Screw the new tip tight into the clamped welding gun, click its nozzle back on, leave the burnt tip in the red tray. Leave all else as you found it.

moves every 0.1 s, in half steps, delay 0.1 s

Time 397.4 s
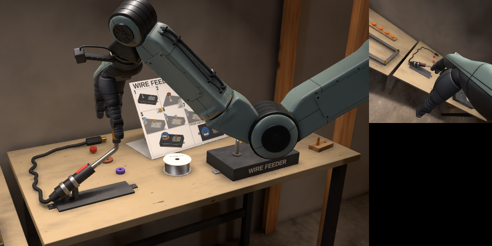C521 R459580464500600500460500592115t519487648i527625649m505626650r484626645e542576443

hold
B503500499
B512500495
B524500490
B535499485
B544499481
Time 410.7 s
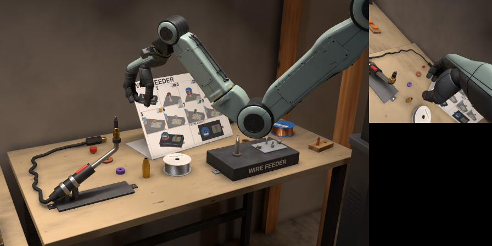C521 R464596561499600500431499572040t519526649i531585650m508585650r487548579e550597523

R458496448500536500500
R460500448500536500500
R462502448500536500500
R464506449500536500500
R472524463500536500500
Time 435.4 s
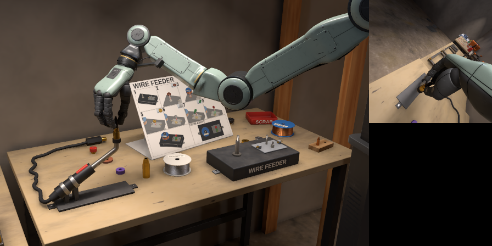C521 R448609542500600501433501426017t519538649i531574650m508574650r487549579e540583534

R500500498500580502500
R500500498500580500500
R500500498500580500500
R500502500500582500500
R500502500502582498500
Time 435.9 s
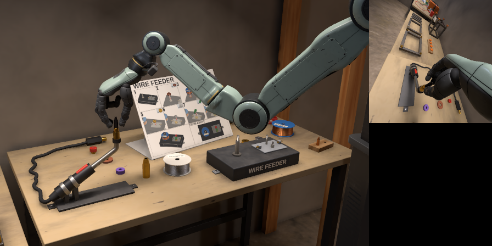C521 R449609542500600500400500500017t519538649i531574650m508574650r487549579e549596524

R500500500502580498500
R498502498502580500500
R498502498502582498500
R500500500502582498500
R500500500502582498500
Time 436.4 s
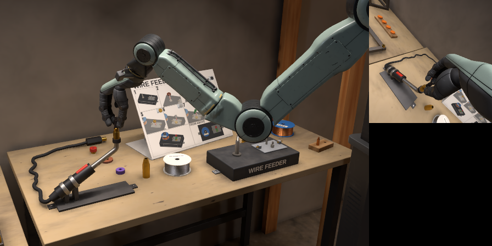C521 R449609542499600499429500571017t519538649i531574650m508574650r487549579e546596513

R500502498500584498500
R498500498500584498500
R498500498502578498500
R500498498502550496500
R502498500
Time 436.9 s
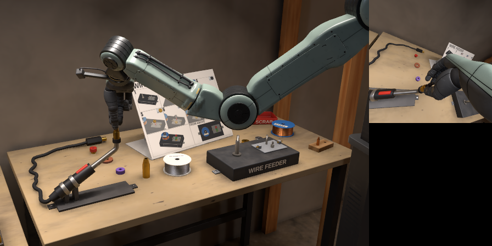C521 R448609542499600500500500600017t519538649i531574650m508574650r487549579e533584507

hold
R502500502500500500500
hold
hold
hold
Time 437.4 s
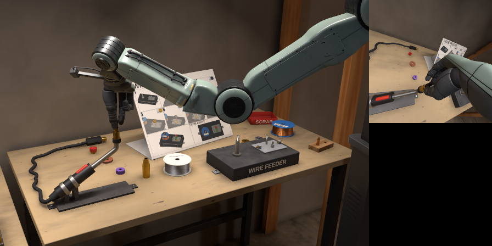C521 R449609542500600500508500600017t519538649i531574650m508574650r487549579e531581506

hold
Rt500505500i500495500m500497500
Rt500506500i500493500m500495500
Rt500506500m500495500
R500500500500498500500t500502500i500493500m500495500
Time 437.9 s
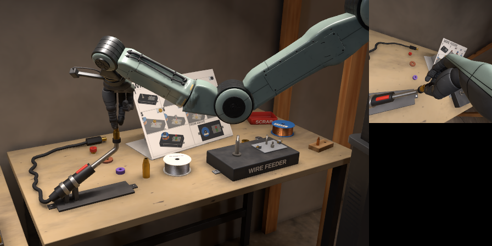C521 R449609542500600500508500600010t519542649i531571651m508572650r487549579e531581506

Rt500501499i500493499m500495500
Rm500495500
Rm500495499
R500500500500498500500t501507499m500499499
R500500500500486500500t501512497i498496499m500498498r500500497
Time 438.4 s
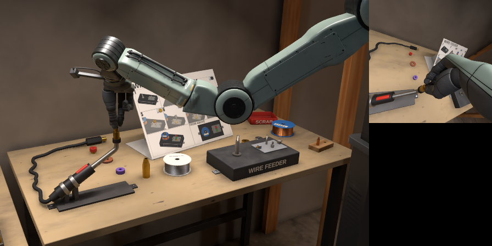C521 R449609542500600500507500600002t519542649i531562650m508565650r487549579e531581506

R500500500500470500500t502516495i498494498m500496497
R502500500500448500500r500500496
R500500502500428500500m499495498r500500497
R500498502500420500500t501513496r500500497
R500498502498416500500r500500497
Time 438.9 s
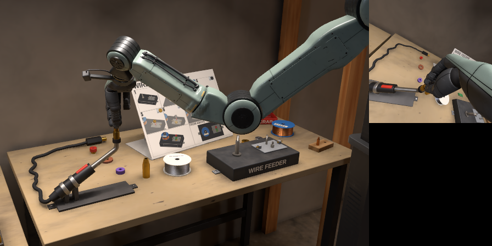C521 R449609541501600500469500595000t519545648i531561650m508565649r487549575e539590508

R500500502498414502500r500501497
R500498502500416502500
R500498502500418502500r500501497
R498500504498418500500
R498500504498418500500r500501497
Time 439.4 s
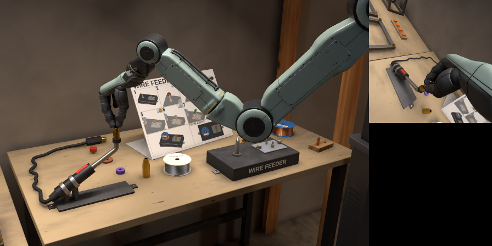C521 R449609541500600501410500544000t519545649i531561650m507564649r487550571e549598516

R498500502498418502500
R498500502498418502500
R496500502498418500500r500501499
R496500502498418500500
R496500502498420500500
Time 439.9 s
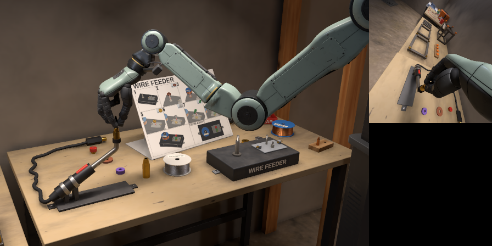C521 R449609541500600501405500468000t520545649i531561650m507564649r487551568e546592528

R496500500498420500500
R496500500498426500500
R496498500498436500500
R496498498500444500500
R496500498500446500500
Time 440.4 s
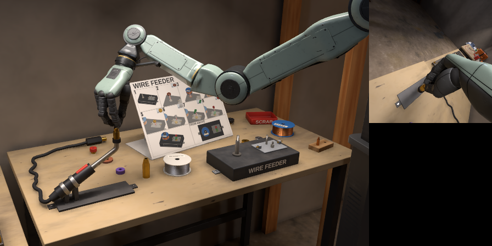C521 R449609542500600500449500414000t520545649i531561650m507564649r487552568e535576537

R496500498500452498500
R498500498500466498500
R498500498500476500500
R496500496500478500500
R496500496500476500500
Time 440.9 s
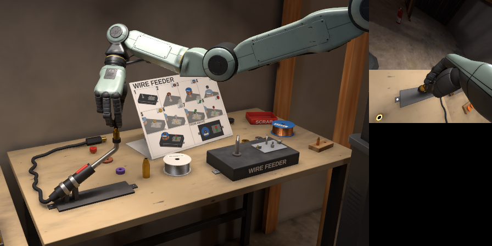C521 R449609542500600500485500401000t520546649i531562650m507564649r487552568e527561539

R498500496500476500500
R496500496500478500500
R498500496500480500500
hold
hold
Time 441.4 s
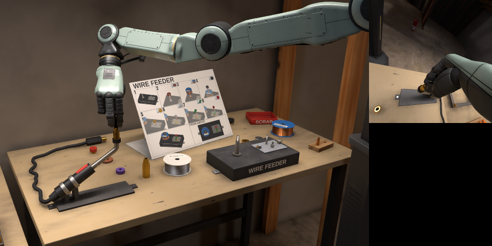C521 R449609542500600500505500400000t520546649i531562650m507564649r487552568e521546540

hold
R500500500
hold
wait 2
R500500500
hold
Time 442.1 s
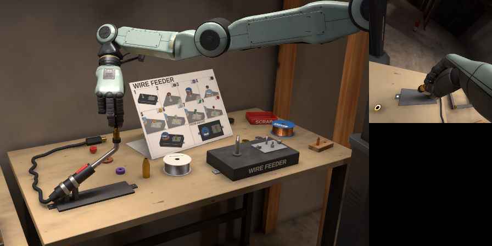C521 R449609542500600500507500400000t520546648i531562650m507564649r487552568e521545540

hold
hold
R498500498
R498498494t501510496i499497498m500498498r500499501
Rt500501499i500504500m501504500r500498506
R498498496500502500500t500494500i501511501m501509501r500497508
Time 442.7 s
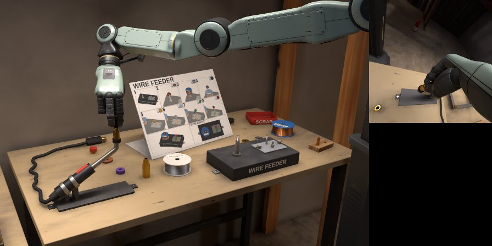C521 R449609542500600500507500400000t520546648i531562650m507564649r487551568e521545540

R498498496500510500500t499492500i501512500m501510501r500499507
R500498496500518500500t499492501i500510500m500508501r500499507
R502502500500522500500t500496500i499504499m500503500
R502502502500530500500t500499500i499501500
R502500502500538500500
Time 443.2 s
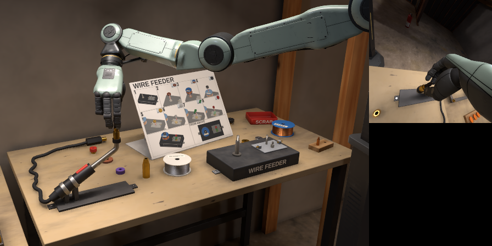C521 R448609541500600500493500400018t519537649i531575650m508575650r487548579e524555539

R502500500500540500500
R500500498498540500500i500499500
R500500498498542500500
R500502500500550500500
R500502502500562500500
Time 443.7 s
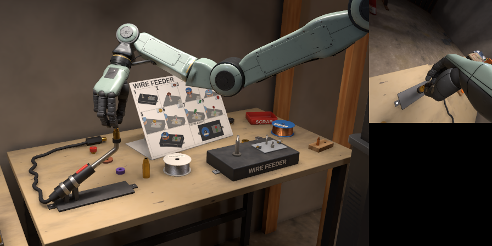C521 R448609541500600500454500411017t519538648i531574650m508574650r487548580e533572538

R502500500500568500500
R502500500500572500500
R500500498500576500500
R500500498500580500500
R500500500500582500500
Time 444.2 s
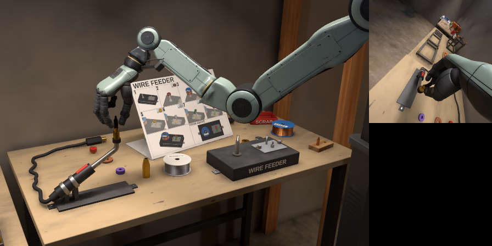C521 R449609542500600500408500461017t519538648i531574650m508574650r487548580e544589531

R500502500502580500500
R500502500502580500500
R500500498502582500500
R500500498502582500500
R500502498502580498500
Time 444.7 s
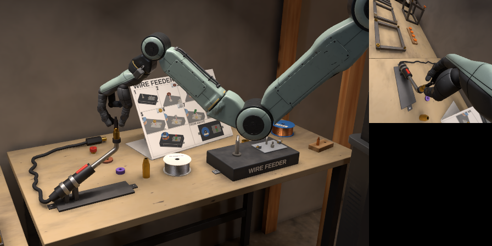C521 R449609542499600499408500538017t519538648i531574650m508574650r487548580e549597519

R498502500502580498500
R498500500502582498500
R500500498500584498500
R500500498500584498500
R498500498502582498500
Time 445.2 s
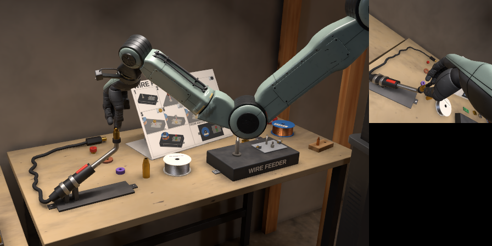C521 R449609542499600499463501593017t519538648i531574650m508574650r487548580e542593509

R500500498502578498500
R500498500502550498500
R500498500500518498500
hold
hold
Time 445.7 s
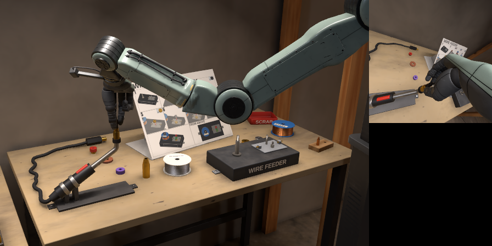C521 R448609542499600500508500600017t519538648i531574650m508574650r487548580e531581506

Rt500501500i500499500m500499500
Rt500504500i500496500m500495500
hold
R500500500500498500500t500504500i500495500m500495500
Rt500504500i500495500m500495500
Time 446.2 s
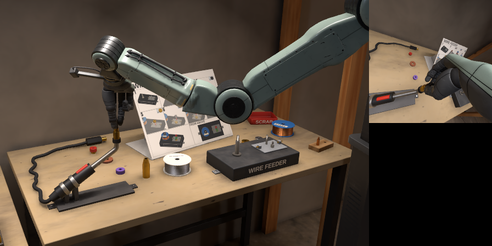C521 R448609542500600500508500600010t519541648i531570650m508570650r487548580e531581506

Rt500504500i500495500m500495500
Rt500499500i500495500m500495500
R500498500500498498500i500495500m500499500
R502498500500486498500t500504499i499499500m500498499
R500500500500470500500t501509498i499499499m499497498r500500497
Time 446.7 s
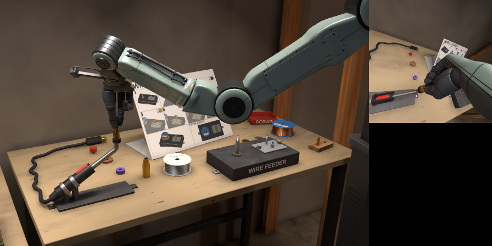C521 R448609542500600500507500600004t520542649i531564650m508566651r487548580e531581506

R500500500500448502500t500507498r500500496
R502500500500428502500t500506498
R502500502500420500500t500507498i500497499m500497498r500500497
R500500502500418500500t500508498i499496498m500496498r500500497
R500500502500416500500t500509497m500496498r500500497
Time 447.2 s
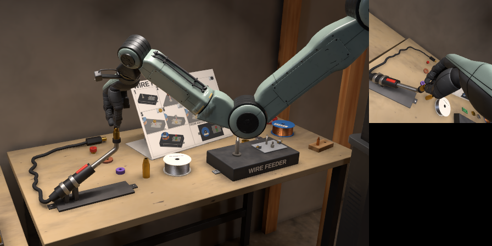C521 R449609541501600500448500585001t520545648i530564649m508565649r487548575e542592509

R500500502498416500500t500511496m500496498r500501497
R500500502498418502500r500501497
R498498502498418502500i499496499r500501497
R498498502498418500500m500496498r500501497
R498500502498418500500
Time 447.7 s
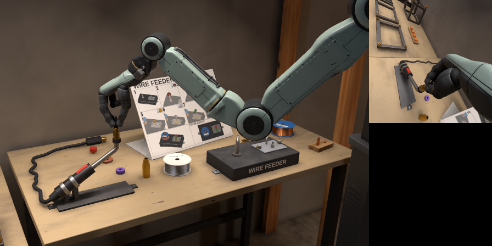C521 R449609541500600501404500529000t520545648i530564649m508564649r487550571e549597519

R498500502498418500500
R498498502498418500500t499511497r500501498
R498498502498420500500
R496500500498420500500
R496500500498420500500
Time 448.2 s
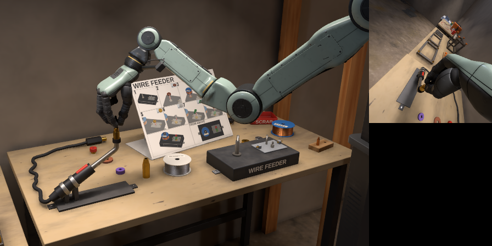C521 R449609542500600501415501447000t520545648i530563649m508564649r487551567e544590530

R498500500498426498500
R496500500498438498500
R496500500498444500500
R498500498498446500500
R496500498500454498500
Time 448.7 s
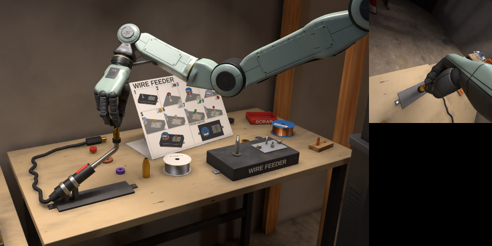C521 R449609542499600500463500407000t520545648i530563649m508564649r487551567e533573538

R496500498500466498500
R498500498500474500500
R498500498500478500500
R498500496500478498500t498510496m500497499r500501500
R498500496500478498500
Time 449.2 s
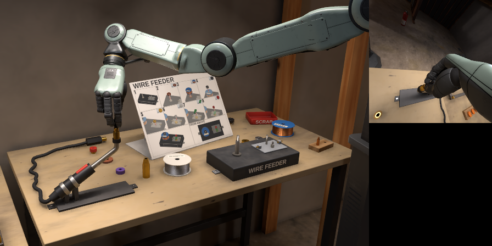C521 R449609542499600500492500400000t520545648i530564649m508564649r487551567e526559539

R496500496500478498500
R498500496500480500500
R500500496502488500500
hold
hold
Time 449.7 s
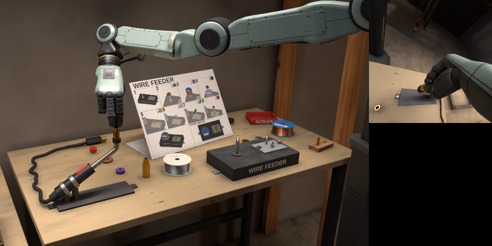C521 R449609542500600500508500400000t520545648i530563649m508564649r487552567e521544540

R500500500500500500500
hold
hold
hold
R498500496t498508498i500497499
R498498494500502498500t499503500i500499500m500499500
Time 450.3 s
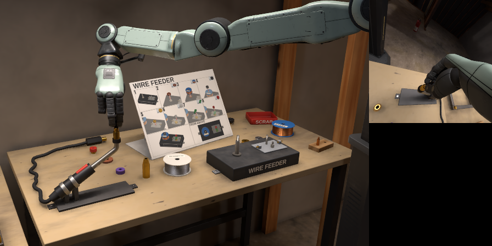C521 R449609542499600500508501400000t520546648i530564649m508565649r487552567e521545540

Rt500499500i500501500m500501500
hold
R498500496500510500500i500501500m500501500
R500500498500520500500t500500499i500501500m500502500
R500500498498526498500t500498500i499503500m500504500
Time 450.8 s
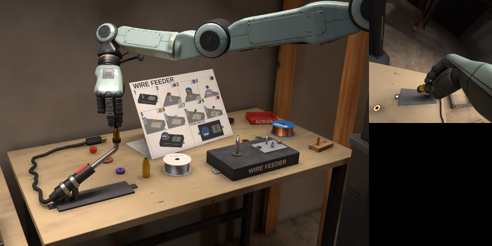C521 R448609542499600501505501400003t520543648i531565650m508566649r487552567e521548540

R500500498498532498500t500494500i500509500m500508500r500498504
R500500500500538500500t500493500i500510499r500497507
R502500500500540500500i500508500r500497509
R504500498500542500500t500499500i500502500r500498508
R502500498500544500500t500502501i500499501
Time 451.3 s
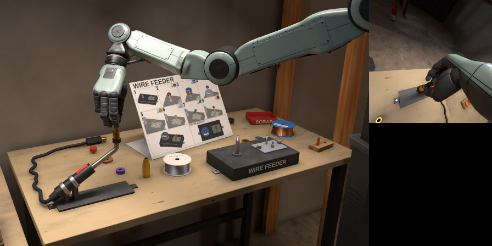C521 R448609542500600500473500404019t520536648i530575649m508574649r487549573e529566539

R500500500500552500500r500500503
R500500500500562500500r500500502
R502502500498566500500
R502502500500572500500
R500500500500578500500
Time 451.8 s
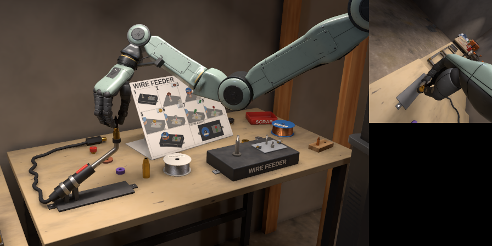C521 R449609542500600500428500431017t520538649i530574650m508574649r487548579e540583534

R500500498500580500500
R500500498500582500500
R500500498502582500500
R500502500502580500500
R500502500502580500500
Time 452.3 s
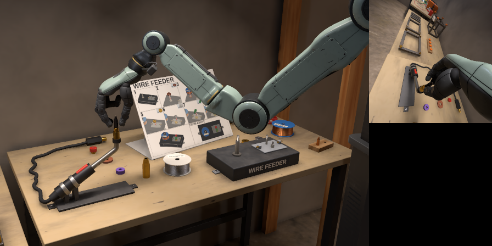C521 R449608541500600499400500502017t520538649i530574650m508574649r487548580e549596523

R498500500502582500500
R500502498502582498500
R500502498502580498500
R498500498502582498500
R498500498502584498500
